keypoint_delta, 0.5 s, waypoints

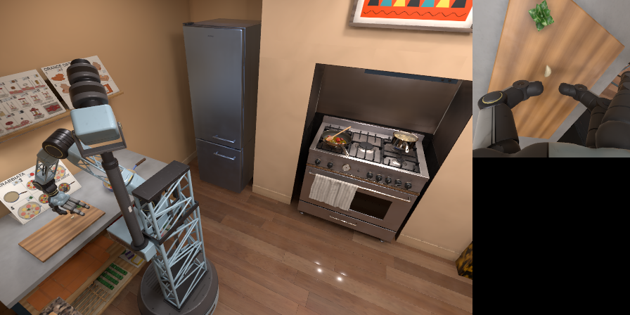R -1107 1218 1095, 16 99 -1, 99 -16 -4, 26, tips 0 -26 158, 30 124 157, 0 23 160, -30 125 157. Base. Camera 1288, 0 57 82, 100 0 0

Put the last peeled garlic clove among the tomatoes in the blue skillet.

R500514506505500500496501501t500500500i500500500m500500500r500500500
